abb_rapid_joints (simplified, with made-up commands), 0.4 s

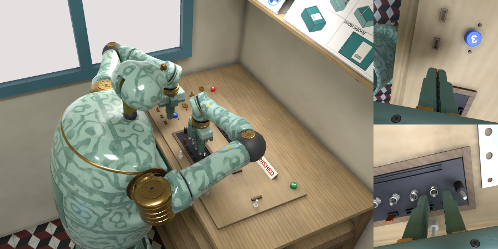R joints 114 -3 -99 97 -112 95 -111, 412 86 59, 1 0 -100, 1 -100 0, 20. L joints 97 74 -79 139 130 -116 14, 374 288 76, -1 0 -100, 100 1 -1, 2. Torso joints 197. Base. Camera -89 -834 1080, 33 68 -65, 91 -41 2
T_ROB_R: MoveAbsJ [114.1,-2.5,-99.3,97.1,-111.5,95.2,-111.2], v10, fine, tool0;
T_ROB_R: g_MoveTo 20.3;
T_ROB_L: MoveAbsJ [97.4,74.3,-79.1,139.0,130.1,-115.6,13.7], v10, fine, tool0;
T_ROB_L: g_MoveTo 1.8;
Set_torso [196.8];
Set_base [0.0,0.0,0.0];

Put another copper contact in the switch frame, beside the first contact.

T_ROB_R: MoveAbsJ [118.8,9.3,-96.5,112.2,-109.1,97.5,-109.1], v200, fine, tool0;
T_ROB_L: MoveAbsJ [103.4,54.4,-84.1,136.9,131.3,-114.4,30.6], v300, fine, tool0;
T_ROB_L: g_MoveTo 0.0;
Set_base [-0.1,0.0,0.0];
